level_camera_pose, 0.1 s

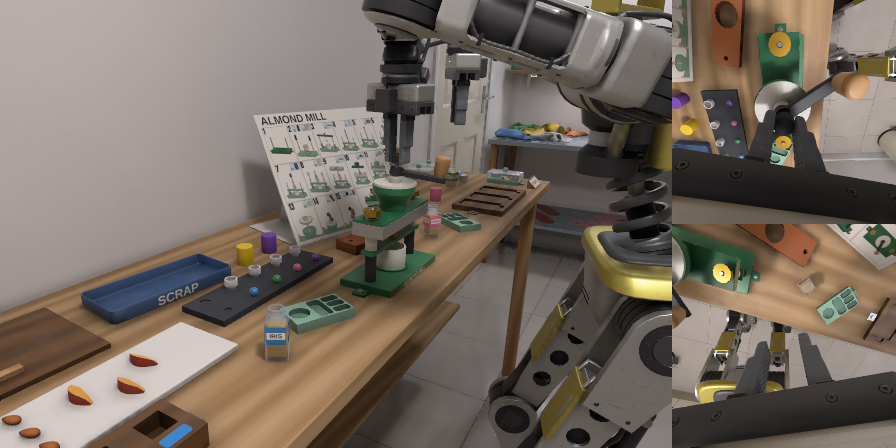R 244 102 1008, 0 100 0, 5 0 100, 34. L 108 152 861, 0 100 -1, 68 -1 -73, 21. Base. Camera 1193, 0 31 95, 100 0 0
R561525502500600500505500600034 L527538465500600499568499427021 B500500500

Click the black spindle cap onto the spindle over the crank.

L527539465500600500568499427000
